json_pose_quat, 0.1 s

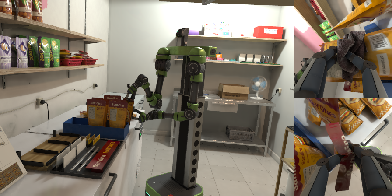R 470 -175 1096, 7 -42 -90, -99 -17 0, 0, tips 0 11 135, 12 16 152, -12 16 152. L 441 -176 991, 80 -51 32, 51 30 -80, 0, tips 0 10 144, 12 -8 148, -12 -6 147. Base. Camera 1457 1576 1477, -55 -82 -17, -83 55 6
{"right": {"position": [0.470, -0.175, 1.096], "rotation": [0.140, 0.746, -0.629, 0.167], "gripper": 0.000, "thumb": [0.000, 0.011, 0.135], "index": [0.012, 0.016, 0.152], "middle": [-0.012, 0.016, 0.152]}, "left": {"position": [0.441, -0.176, 0.991], "rotation": [0.573, -0.129, 0.569, -0.575], "gripper": 0.000, "thumb": [0.000, 0.010, 0.144], "index": [0.012, -0.008, 0.148], "middle": [-0.012, -0.006, 0.147]}, "base": [0.000, 0.000, 0.000]}

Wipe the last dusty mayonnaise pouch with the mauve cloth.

{"right": {"position": [0.469, -0.175, 1.098], "rotation": [0.141, 0.745, -0.630, 0.165], "thumb": [0.000, 0.014, 0.137], "index": [0.012, -0.013, 0.138], "middle": [-0.012, -0.013, 0.138]}, "left": {"position": [0.446, -0.192, 0.992], "rotation": [0.583, -0.134, 0.565, -0.568], "thumb": [0.000, -0.010, 0.134], "index": [0.012, 0.013, 0.137], "middle": [-0.012, 0.013, 0.138]}}
